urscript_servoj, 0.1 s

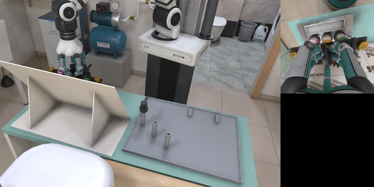R joints 20 24 101 0 55 -60, 562 -184 135, 0 0 -100, 77 64 0, 24, tips 0 -21 144, 19 -7 146, 11 15 145, -11 15 145, -19 -6 146. Torso joints 693. Base. Camera 1134 447 634, -71 -38 -60, -50 86 5
servoj([0.3535, 0.4191, 1.7597, 0.0016, 0.9605, -1.0499])
rq_move(217)
set_thumb([0.000, -0.021, 0.144])
set_index([0.019, -0.007, 0.146])
set_middle([0.011, 0.015, 0.145])
set_ring([-0.011, 0.015, 0.145])
set_little([-0.019, -0.006, 0.146])
set_torso([0.693])
set_base([0.000, 0.000, 0.0000])

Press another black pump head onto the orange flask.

servoj([0.3530, 0.4367, 1.7657, 0.0014, 0.9362, -1.0490])
rq_move(241)
set_thumb([0.000, 0.000, 0.131])
set_index([-0.017, 0.006, 0.117])
set_middle([-0.010, -0.013, 0.118])
set_ring([0.012, -0.013, 0.117])
set_little([0.017, 0.006, 0.117])
